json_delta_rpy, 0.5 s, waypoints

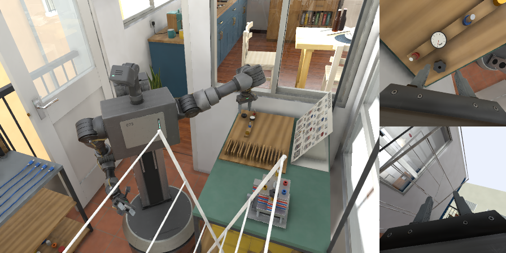R 344 -173 786, 81 19 55, -31 -67 68, 50. L -109 702 856, 0 -1 -100, 5 -100 1, 60. Base. Camera 1220 -91 1862, -77 23 -59, 33 94 -6

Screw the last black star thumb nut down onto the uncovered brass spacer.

{"right": {"position": {"x": 0.3, "y": -0.4, "z": -0.4}, "rotation": {"roll": 0.1, "pitch": 0.0, "yaw": 0.0}}, "left": {"position": {"x": -9.2, "y": 7.2, "z": -10.7}, "rotation": {"roll": 0.5, "pitch": 0.0, "yaw": 1.5}}, "base": {"forward": 0.3, "left": 0.0, "turn_left": 0.0}}
